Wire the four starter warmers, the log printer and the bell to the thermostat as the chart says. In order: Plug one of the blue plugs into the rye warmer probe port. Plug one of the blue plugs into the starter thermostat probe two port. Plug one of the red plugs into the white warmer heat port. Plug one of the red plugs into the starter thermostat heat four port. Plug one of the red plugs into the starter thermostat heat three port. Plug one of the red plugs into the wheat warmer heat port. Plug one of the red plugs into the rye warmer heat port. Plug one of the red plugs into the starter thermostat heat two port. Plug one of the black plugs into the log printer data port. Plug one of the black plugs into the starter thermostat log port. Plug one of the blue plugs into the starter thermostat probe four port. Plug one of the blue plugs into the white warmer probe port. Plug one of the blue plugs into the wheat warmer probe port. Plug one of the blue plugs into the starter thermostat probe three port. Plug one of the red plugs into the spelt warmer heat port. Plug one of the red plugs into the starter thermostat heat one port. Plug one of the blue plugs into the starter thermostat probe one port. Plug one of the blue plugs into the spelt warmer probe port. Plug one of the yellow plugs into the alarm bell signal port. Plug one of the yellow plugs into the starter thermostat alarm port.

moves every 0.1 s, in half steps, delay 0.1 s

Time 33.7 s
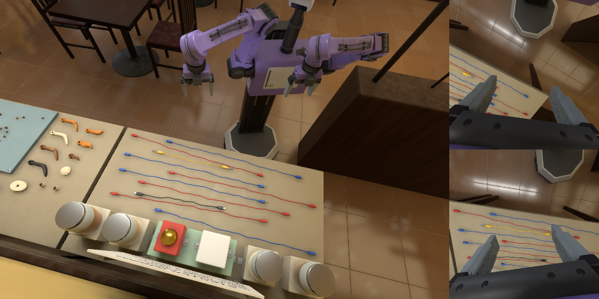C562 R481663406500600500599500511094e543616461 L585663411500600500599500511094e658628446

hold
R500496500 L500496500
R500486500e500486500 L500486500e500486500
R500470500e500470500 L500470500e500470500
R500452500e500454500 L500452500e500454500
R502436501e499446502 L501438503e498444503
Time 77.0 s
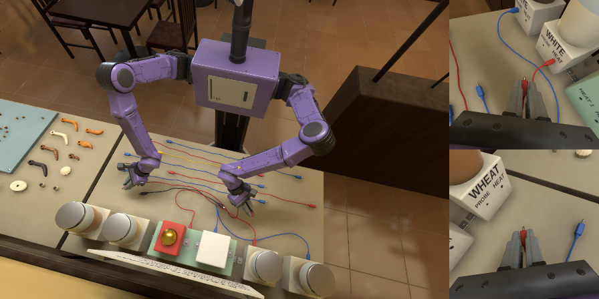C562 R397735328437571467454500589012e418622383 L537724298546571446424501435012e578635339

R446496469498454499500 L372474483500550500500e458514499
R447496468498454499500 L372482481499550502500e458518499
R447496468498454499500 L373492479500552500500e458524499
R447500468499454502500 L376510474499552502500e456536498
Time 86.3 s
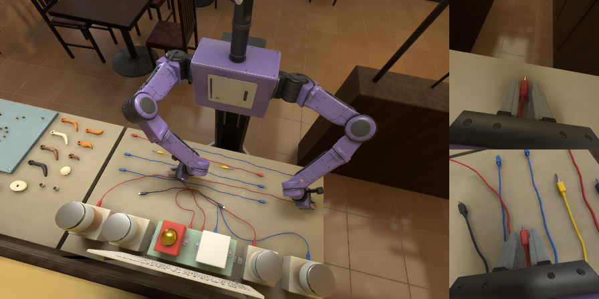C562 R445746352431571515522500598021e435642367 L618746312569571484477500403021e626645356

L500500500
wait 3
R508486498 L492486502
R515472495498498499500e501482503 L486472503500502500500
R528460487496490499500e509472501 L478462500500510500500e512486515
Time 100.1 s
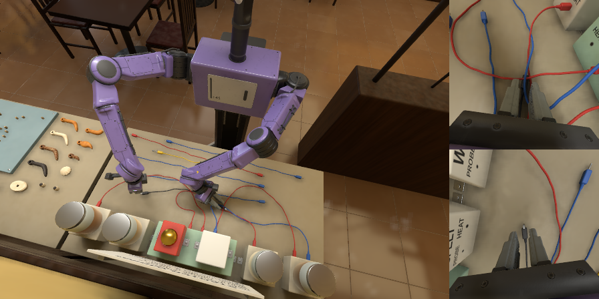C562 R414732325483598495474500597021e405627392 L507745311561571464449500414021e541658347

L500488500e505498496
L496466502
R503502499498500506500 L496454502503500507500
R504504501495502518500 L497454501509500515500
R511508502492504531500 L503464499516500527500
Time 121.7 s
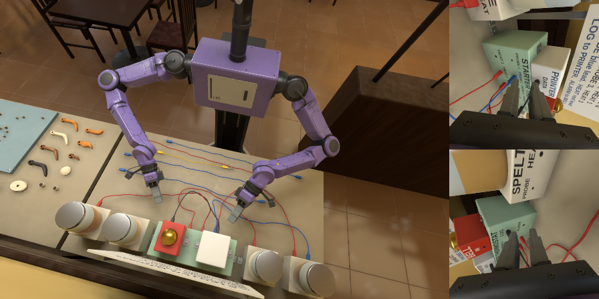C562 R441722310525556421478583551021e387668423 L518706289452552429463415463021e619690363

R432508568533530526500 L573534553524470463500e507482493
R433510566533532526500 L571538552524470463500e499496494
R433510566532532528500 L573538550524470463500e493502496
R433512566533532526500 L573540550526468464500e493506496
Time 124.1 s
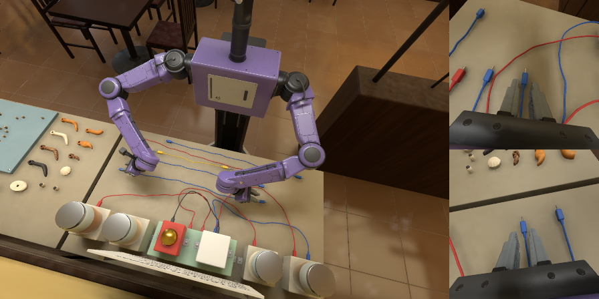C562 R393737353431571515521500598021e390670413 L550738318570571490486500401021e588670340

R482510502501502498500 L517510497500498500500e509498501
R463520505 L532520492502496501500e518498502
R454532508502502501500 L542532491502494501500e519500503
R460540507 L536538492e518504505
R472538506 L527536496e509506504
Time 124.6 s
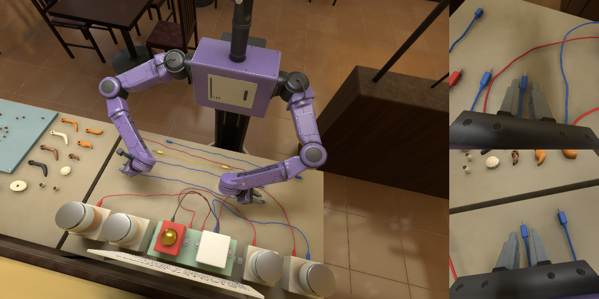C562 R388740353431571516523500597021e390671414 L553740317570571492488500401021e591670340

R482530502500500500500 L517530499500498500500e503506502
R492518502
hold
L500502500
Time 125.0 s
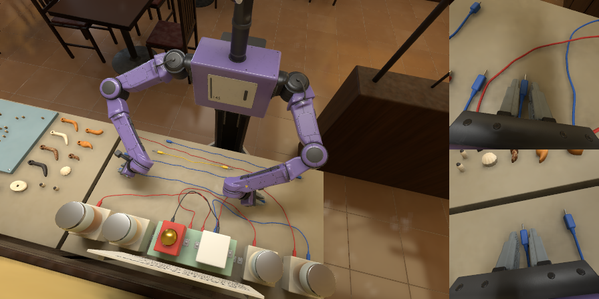C562 R384745354431570516523499597021e390672415 L557745317570571493489500401021e592671341

R500500500500500500479 L500500500500500500479
hold
hold
hold
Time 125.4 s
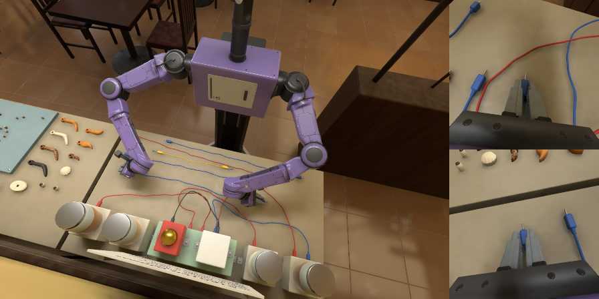C562 R384746354431571516523499597012e390672415 L557746317570571493489500401012e592671340

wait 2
R507486500 L493486500
R517472497500498500500 L487474501500502500500e491472492
R534456489500490500500 L493464503500510500500e501458491
R549448480500480500500 L507464500500522500500e519460496
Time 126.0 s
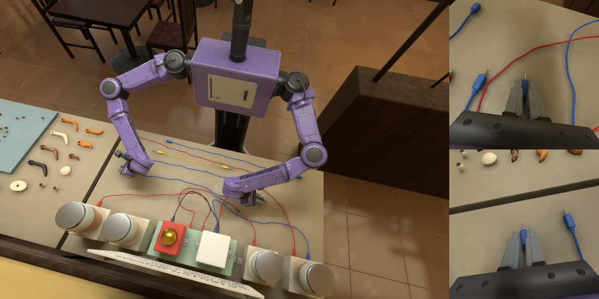C562 R386743353431571516522500598012e390671415 L556743317570571492489500401012e591668340

R569442464500470500500 L517462492500534500500e538472504
R587438452500462500500 L521462478500542500500
R599442443500456500500e514502464 L517464466500546500500
R604448439500454500500e518506457 L512470456501548498500
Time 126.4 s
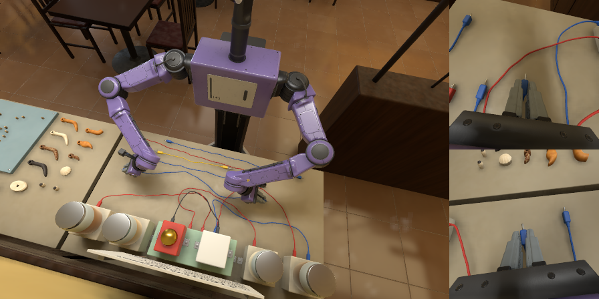C562 R395735349430571506509500600012e390670413 L558738316568571482474500403012e595664340

R607454436500454500500e522506452 L504476450499550497500
R607458436500454500500e527508448 L501478448498550499500
R608460434500454500500e531508446 L499482447498550499500
R609464435500454500500e533510445 L499486447500550500500
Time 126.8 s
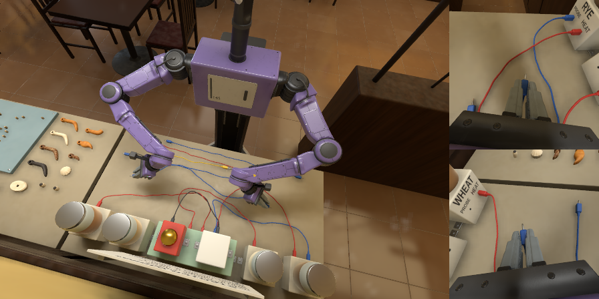C562 R412727339430571488483500599012e394671405 L559734308561571464449501414012e603666342

R612468435500454500500e536510445 L498490444500550500500
R612472435498454499500e539508444 L498492444499550502500
R612476435498452499500e542508446 L497494443499550502500
R610478434498454499500e543508449 L498494444499550502500
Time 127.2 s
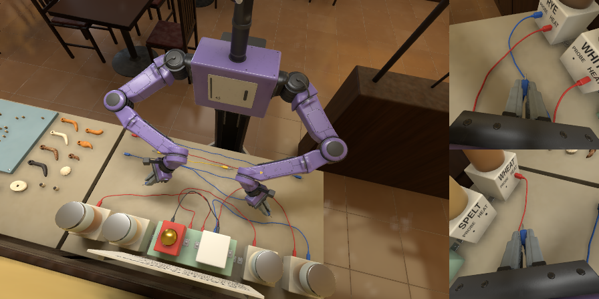C562 R432721327436571469456499590012e401672394 L559732298547571448425501433012e611667347

R610482434500452500500e543508452 L498498444500550500500
R610484434500454500500e549508451 L500500442499550502500
R610488431498452499500e550504454 L498504441499550502500
R609492428498454499500e548500455 L499506440499552502500
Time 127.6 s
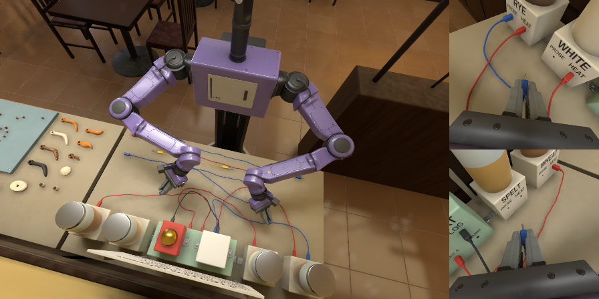C562 R447719317445571456437499577012e407674387 L558731291534571438412501453012e616666349

R608498427498452499500e549500458 L500508442499552502500
R604502425498452499500e550500461 L501512443500552500500
R594508425498452499500e542498468 L501514448499550502500
R579512427498452499500e533496476 L500516452499550502500
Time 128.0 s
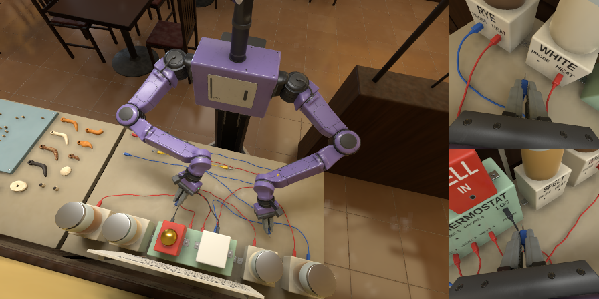C562 R464718306458571443419499559012e415674380 L558733281515571431402501480012e621664352

R555516434498452499500e515494488 L499514461499550502500
R536518442498454499500e498494499 L499512468500550500500
R515516455498460499500e490494505 L500508478500542500500
R504512469498468499500 L500506486499532502500
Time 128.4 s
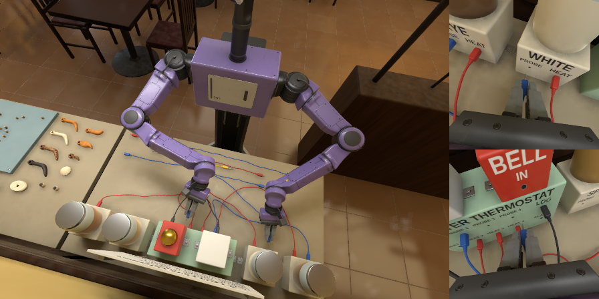C562 R476720295474571434407500536012e419673377 L558735274496571429400501507012e625663355

L500504493501520503500
R495504492501490498500
hold
hold
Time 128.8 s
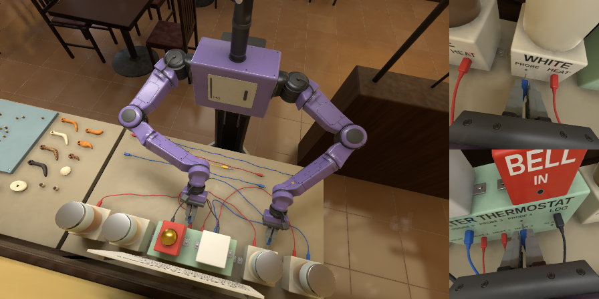C562 R476721291484570431403500523012e417672378 L558736272485571431402500522012e627662357

R497500501500500500500
hold
R499500497 L499500497
R502504494 L500502493
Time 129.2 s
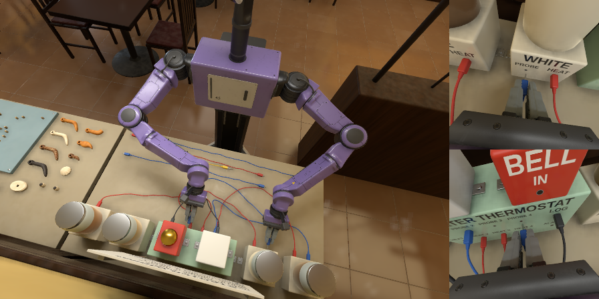C562 R476722291484571431403500522012e417672378 L558736272484571431402500522012e627662357

R502506489 L498502489
R500506488 L497502486
R500502486 L495500485
R498500484 L497500483
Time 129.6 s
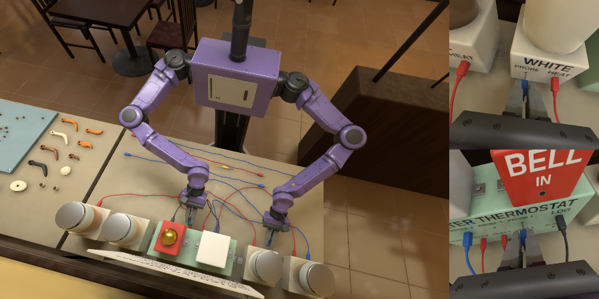C562 R476722289484571431403500522012e418672377 L558736270484571431402500522012e626662356

R497498486 L497498486
R496500488 L498500489
hold
L499500494498500499500
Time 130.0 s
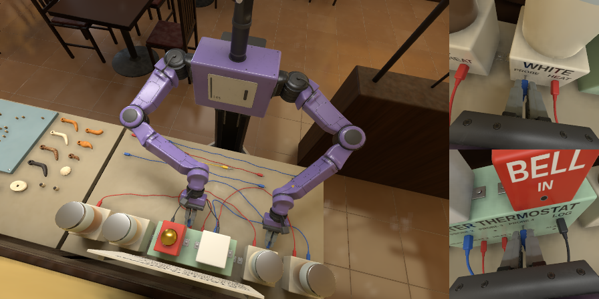C562 R476722288484571431403500522012e419672377 L557736269484571431402500522012e625661355

L499500494
hold
R497502493499500502500
R497502486497500501500 L497502486497500501500
R494504480496500502500 L495502478494500501500
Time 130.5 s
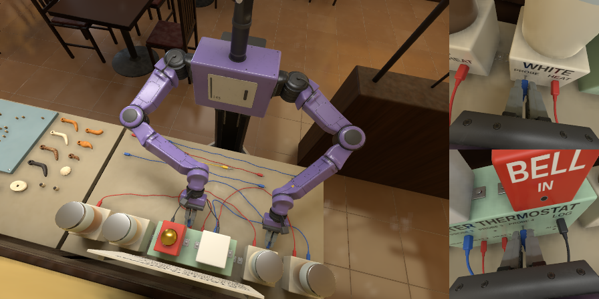C562 R476722288484571431403500522012e419671377 L557736269485571431402501522012e624661355

R493504471494500501500e506506499 L494504472493500503500
R493504471493500503500e509508497 L494504472493500503500
R493504471 L494504472
R493504474494500501500
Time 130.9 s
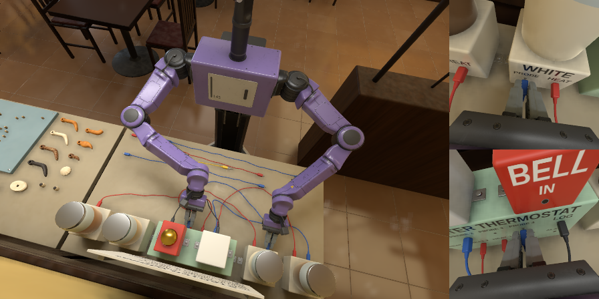C562 R476722286484570430403500522012e420672376 L557736268484570430402500522012e623662354

R495502485498500499500 L498502484500500500500
R498500496503500499500 L499500497503500499500
R500500500503500499500 L502500501
R499500504503500499500 L502500504501500498500
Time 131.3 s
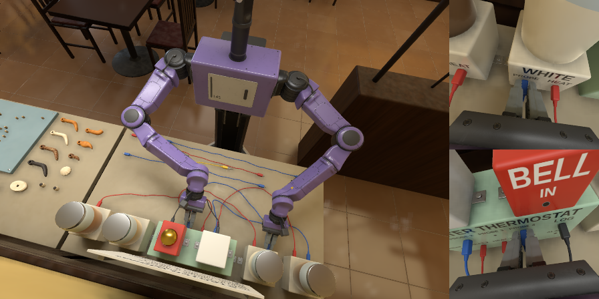C562 R475722285484570430402500522012e420672376 L557736267484570430402500522012e623662353

hold
hold
hold
R498500503502500501510 L501500503503500499510
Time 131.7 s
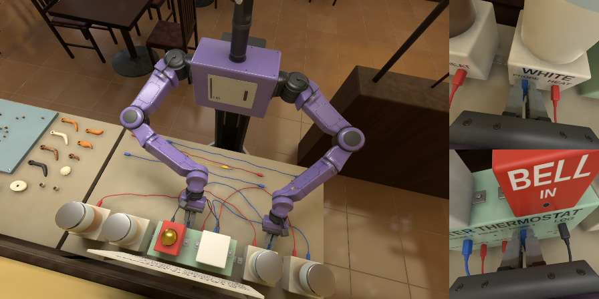C562 R475722285484570431402500522012e419672376 L557736267484570431402500522012e623661354

R499500504502500501509 L501500503503500499509
L501498503
hold
R501498503 L501496503
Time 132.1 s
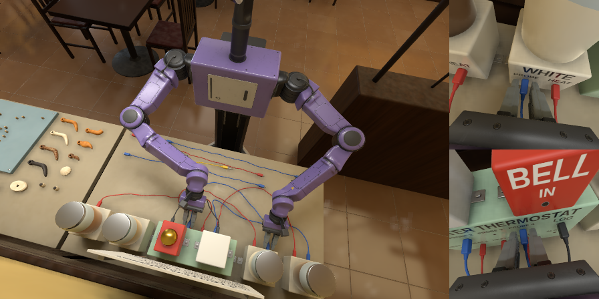C562 R475722286484571431402499522021e419671376 L557736267485571431402500522021e623661354

R505484515 L503482517
R504470534500502500500e485496509 L505468532500498500500
R493460555498512499500e476494515 L506460549499488502500e530494524
R475464575498524499500e470498521 L504460560500476500500e523496520
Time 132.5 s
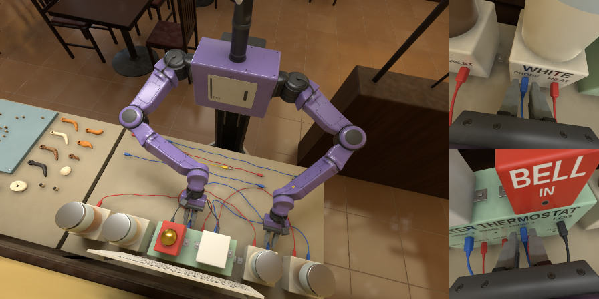C562 R476720288484571431402499522021e418671377 L558734269485571431402500522021e625660355

R450476591500536500500e463500528 L502468573500464500500e515504514
R426490602500544500500e454504537 L501474582498456499500
R407502609502550501500e449508545 L503484590498452499500
R399510611500552500500e447508551 L506490597498450499500
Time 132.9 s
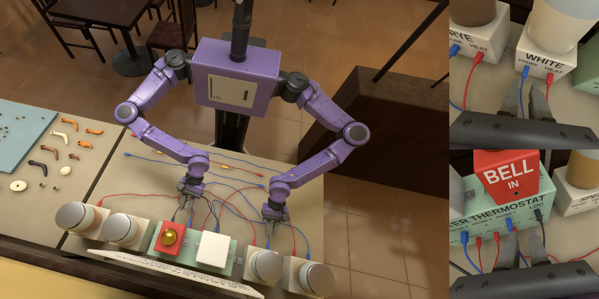C562 R470716301474570434407500537021e412671381 L558729280496571430400500506021e629660358

R397514610502552501500e451508554 L509494599500448500500
R397520610502552501500e451506556 L511498600500448500500
R397522607502552501500e456504557 L513502597500448500500
R395524606502554501500e453500560 L513506597501448498500
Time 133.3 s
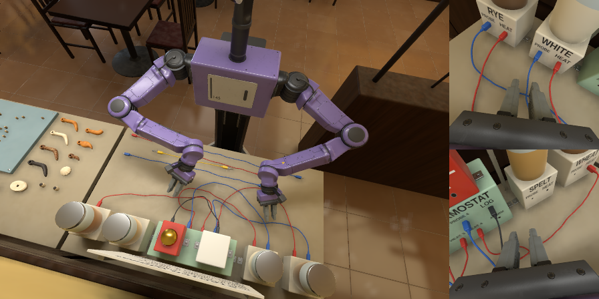C562 R454717319457571444421501561021e404672390 L560727295515571431402500479021e628662358

R395526606502554501500e456500564 L514506595501448498500
R395526606502554501500e456494567 L514508595501448498500
R395528606502552501500e458492571 L514508595500448500500
R395528606500552500500e461486575 L512512594500448500500
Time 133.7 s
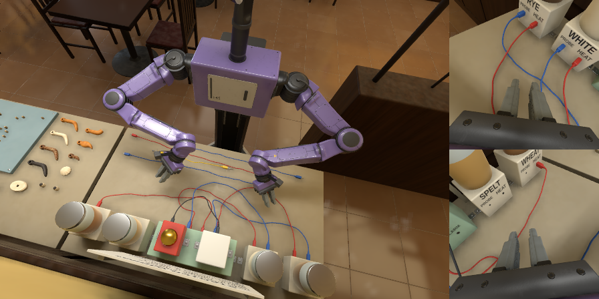C562 R437721335443571458441500581021e396672400 L562728311534571438412500452021e624665355

R393532605502552501500e463484579 L507516595501448498500e450502463
R393534605502554501500e466482581 L501520594501448498500e431478448
R392534604502554501500 L490524592501448498500e406452436
R393536602500554500500 L477528583501448498500e387436431
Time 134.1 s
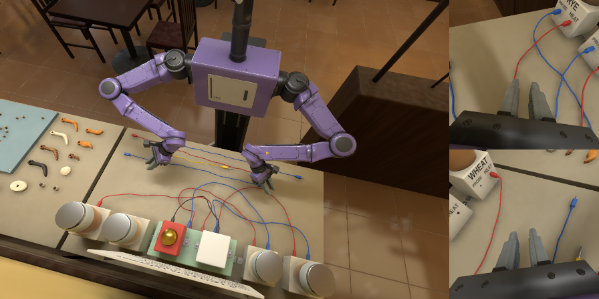C562 R421726352434571476466500594021e390669413 L564730326549571450429499430021e617666350

R397538595500552500500 L460528565499448497500e365440436
R404538585500552500500 L447528544499446497500
R416536569502552501500 L442526522501446498500
R431532551502550501500 L445522507502448501500
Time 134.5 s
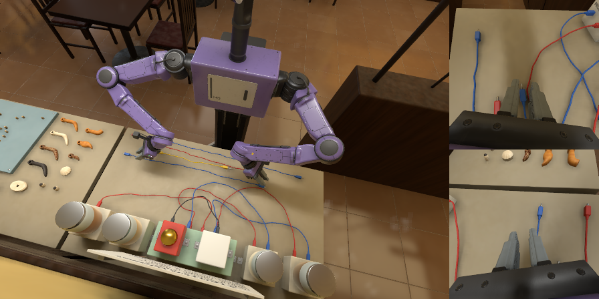C562 R404732368430571496494501600021e386666426 L559735337562570465451499413021e598658340

R450526532502544501500 L456516498502456501500
R467518514500534500500 L470510495501466503500
R482510505500522500500 L483506496500478500500
L494502498
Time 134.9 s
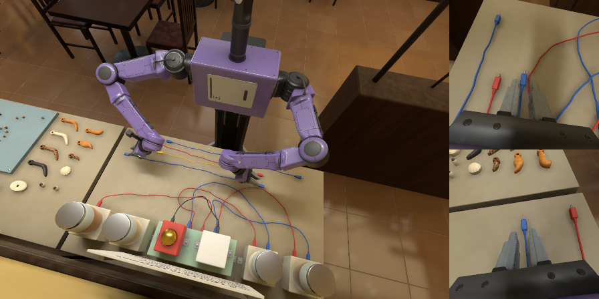C562 R395737374431571514520500598021e386665428 L551738338569570482475500403021e585657337

L500500500500496500500
hold
L500500500
hold
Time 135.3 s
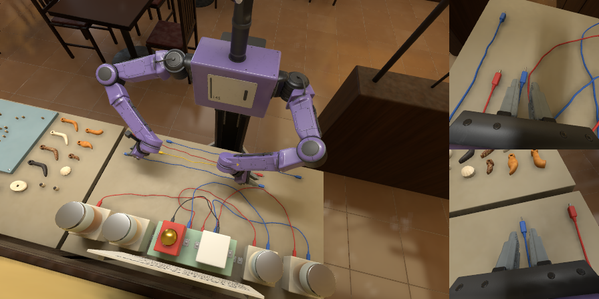C562 R394737374432571517525500597021e386665427 L550738338570570486480500402021e584656337

R489506502500498500500 L510504499500504500500e515514503
R472514506499496502500 L528512497500512500500e534520506
R460526507499494502500 L542522494502516501500
R458536509499494502500 L545532494502514501500
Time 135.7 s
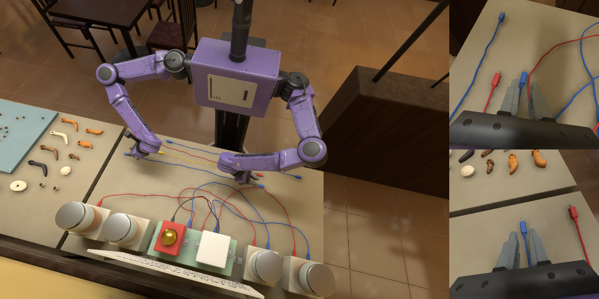C562 R392738375431571517524500597021e386665428 L551738338569570485478500402021e586658337

R465540506 L537534495500510500500
R475536505 L524530496
R484526502500498500500 L514522497
hold
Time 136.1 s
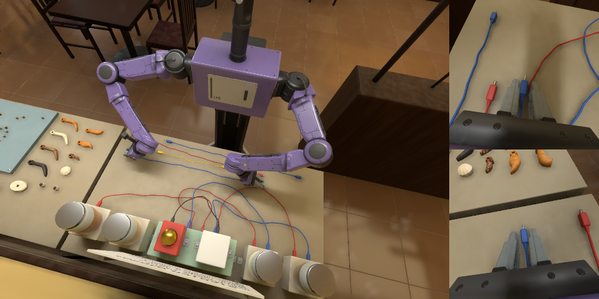C562 R386744376431570515522500598021e386665430 L558743337568571480472500404021e592662339

hold
hold
R502500501500500500479 L500500500499500502479
hold
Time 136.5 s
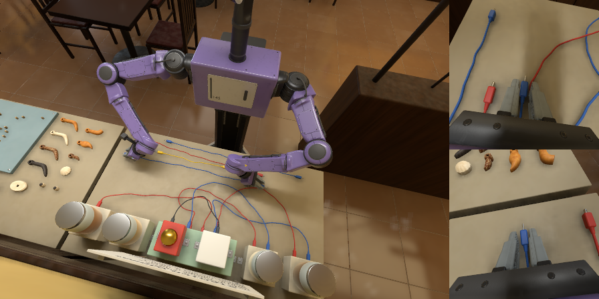C562 R385746376430570515521500598021e386665430 L559745336568571480472500404021e593663339

hold
hold
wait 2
R508486498 L492486502
R515472495500498500500 L483470503501502498500
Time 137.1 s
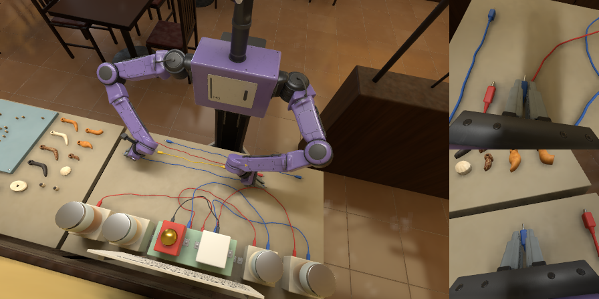C562 R385746376430570515521500598012e386665430 L558745336567571480472500404012e593663339

R520460487500490500500 L468448508504510498500e475464491
R520456477500478500500 L455430514508522498500e468456491
R516456460500466500500 L435414515512532496500e454446489
R512460446500458500500 L417404510513542494500
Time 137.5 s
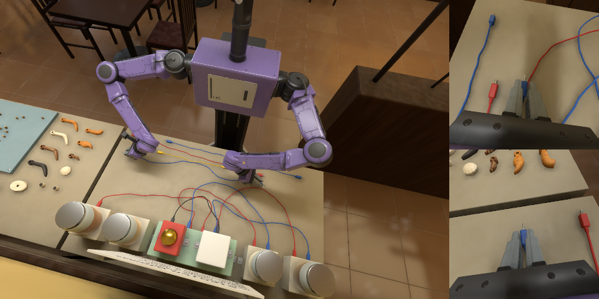C562 R388741374430571512517500599012e386664431 L554738337567571478467501405012e590658338

R509466432500452500500 L402402500514544490500e413422494
R504472424500450500500 L393406488514546490500e409422500
R502478420500450500500 L389414475514548490500e406426508
R498482420500450500500 L386422466514548490500e415438513
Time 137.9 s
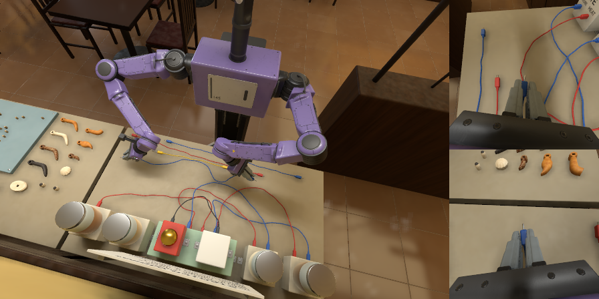C562 R390735364429571494492500600012e385663431 L540723338563570468446510416012e578647337

R497484417500450500500 L385430456512548489500e420450517
R497488417498450499500 L385438449510548488500e423464519
R497490417498450499500 L385446439510548488500e431482517
R494494417498448499500 L386454430509548487500e437496516
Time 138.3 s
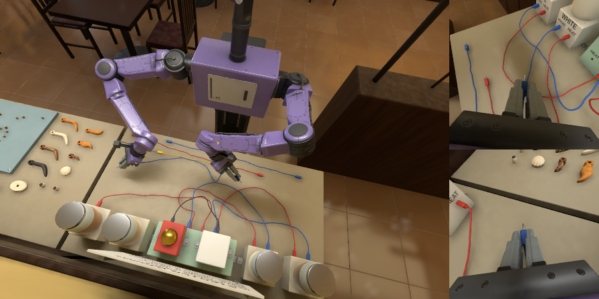C562 R389732351433571476465499594012e385662431 L522711332558569457427520434012e564638339

R494496417500448500500 L387464421508548488500e445518512
R495500416500448500500 L391474414506550487500
R497502417498450499500 L397488406506550487500
R498506415498450499500 L405502397504550486500
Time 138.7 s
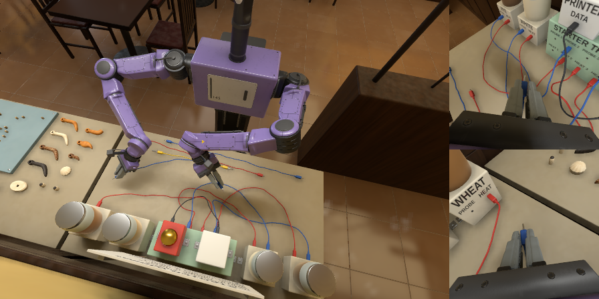C562 R388732338443571459441499581012e385661431 L503705320550568446415529457012e554639342

R497508417498450499500e500500493 L418522389503550485500e473604504
R498512415500450500500e504510483 L433538387503550485500e481602504
R499514421500448500500 L456558392501550484500
R502516427500450500500 L480572403498550484500
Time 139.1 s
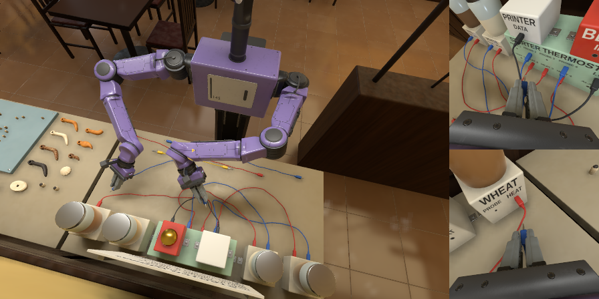C562 R388733325456571444421500562012e385662428 L488706304540566437409538482012e548653343

R502514439498450499500 L501574422498550484500
R501512451498450499500 L516568443497548486500e546528485
R500508464498456499500 L519554464499542487500e553518485
R499504476498466499500 L519538479498534489500
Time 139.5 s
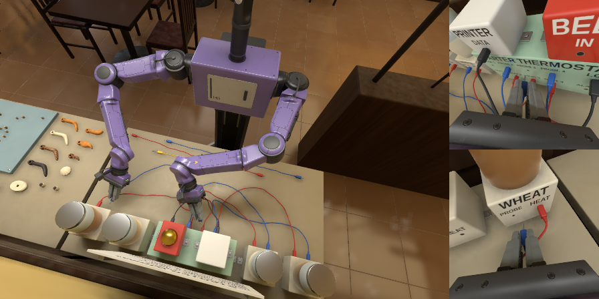C562 R388736314473571435407500538012e386663425 L486717290528563427411546506012e551661342

R500502488498480499500 L514522490497522493500
L508512495499512497500
R500500500500496500500 L503504499
hold
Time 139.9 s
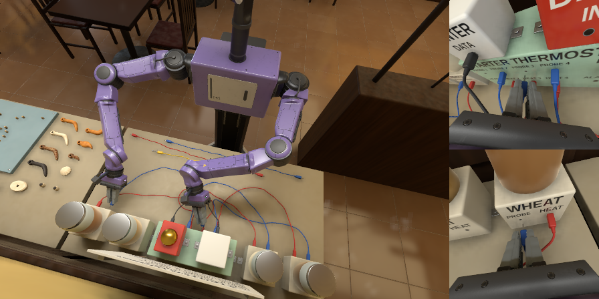C562 R388736311484570431403500523012e386663425 L488722288519561423416550519012e557663341

hold
R500500500
hold
R501500496 L499500497
R504500491 L498500492
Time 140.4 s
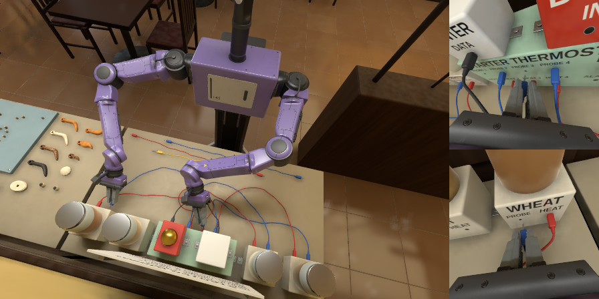C562 R388736311484571431403500522012e386662425 L488722288519561423416550519012e557663340

R503500485 L499500487
R501500484 L498500484
R499500483 L498500484
R499498483 L497498483
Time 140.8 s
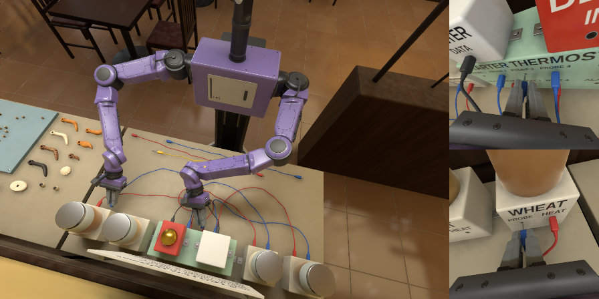C562 R388736308484571431403500522012e386663423 L488722286519561423416550519012e556662341

R497498486 L497498486
hold
hold
R497500493
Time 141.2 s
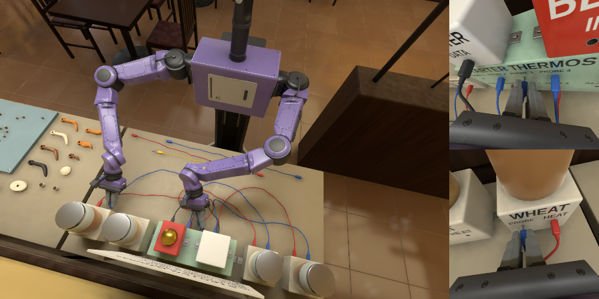C562 R388736307484571431403500522012e387663421 L487722284519562424416550520012e555662341

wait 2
R497500486497500501500 L498500484494500501500
R495502478494500501500 L498502477
R493504471493500503500 L495502471492502502500
R493504471493500503500 L495502471e493508503
